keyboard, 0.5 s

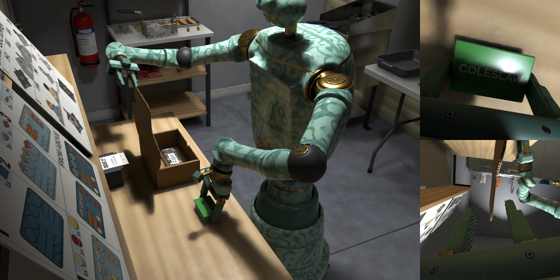R -297 591 1321, 36 26 -90, 84 32 43, 40. L -8 847 948, -27 96 -11, -38 -1 92, 91. Base. Camera 867, 0 53 85, 100 0 0

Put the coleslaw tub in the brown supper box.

L> a1 r13 w1 x4
